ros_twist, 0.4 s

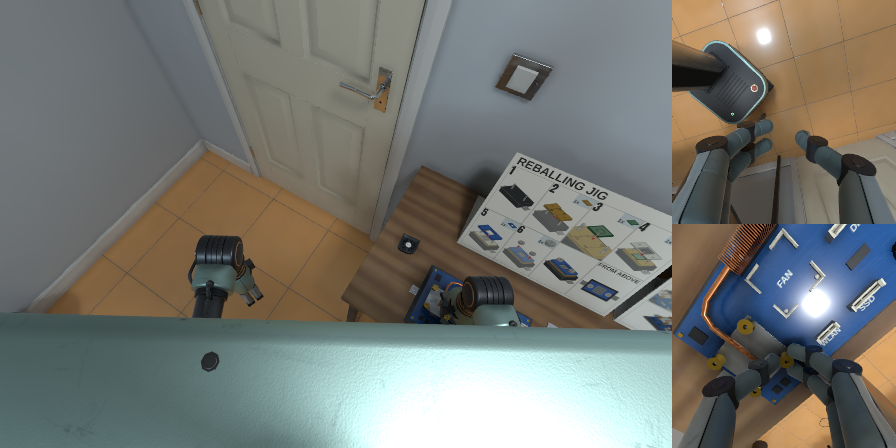R 258 -280 48, 0 0 -100, -97 -26 0, 7, tips 0 -13 145, 12 12 146, -12 10 147. L 306 231 82, -3 3 -100, 77 64 -1, 24, tips 0 21 145, 12 -20 147, -12 -20 146. Base. Camera 113 1 872, 44 1 -90, 3 -100 0

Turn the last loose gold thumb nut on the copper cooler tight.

right_twist: {linear: {x: 0.000, y: 0.000, z: 0.000}, angular: {x: 0.00, y: 0.00, z: 0.00}}
right_gripper: {position: 0.014}
right_thumb: {thumb_x: 0.000, thumb_y: -0.007, thumb_z: 0.000}
right_index: {index_x: 0.000, index_y: 0.007, index_z: 0.001}
right_middle: {middle_x: 0.000, middle_y: 0.010, middle_z: 0.001}
left_twist: {linear: {x: 0.000, y: 0.000, z: 0.000}, angular: {x: 0.00, y: 0.00, z: 0.00}}
left_gripper: {position: 0.024}
left_thumb: {thumb_x: 0.000, thumb_y: 0.000, thumb_z: 0.000}
left_index: {index_x: 0.000, index_y: 0.000, index_z: 0.000}
left_middle: {middle_x: 0.000, middle_y: 0.000, middle_z: 0.000}
cmd_vel: {linear: {x: 0.000, y: 0.000}, angular: {z: 0.000}}
